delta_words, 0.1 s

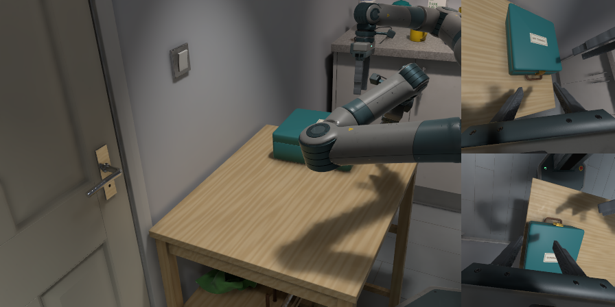R 418 641 1635, -7 99 -15, -46 -17 -87, 80. L 429 668 1406, -9 77 64, 38 -57 73, 80. Base. Camera 858, -3 47 88, 100 7 0

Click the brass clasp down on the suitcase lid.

done
